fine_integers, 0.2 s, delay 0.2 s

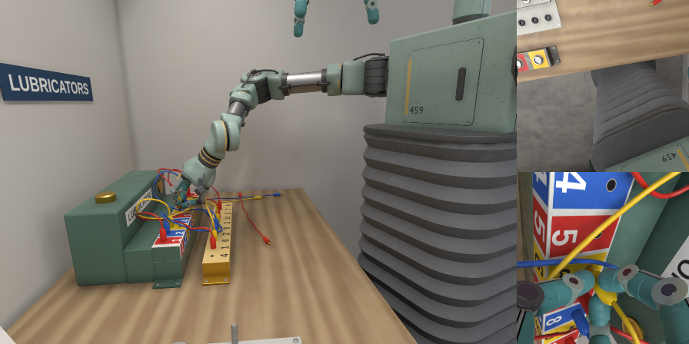R 600 -384 117, 47 -42 -78, 61 -48 63, 11, tips 0 -17 147, 12 -2 143, -11 3 144. L 382 -22 519, 0 0 -100, 0 -100 0, 142, tips 0 82 147, 71 -41 147, -71 -41 147. Base. Camera 713 441 384, -39 -89 -23, -91 40 -3
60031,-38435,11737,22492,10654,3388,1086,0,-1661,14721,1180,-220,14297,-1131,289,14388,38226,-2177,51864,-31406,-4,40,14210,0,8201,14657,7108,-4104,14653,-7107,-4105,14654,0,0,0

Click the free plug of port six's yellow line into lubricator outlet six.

60017,-38472,11245,22823,10831,3194,0,0,-1550,14670,-673,-245,13350,613,-318,13352,38250,-2208,51853,-31414,-6,53,14210,0,8202,14656,7110,-4105,14652,-7109,-4106,14652,3,4,5
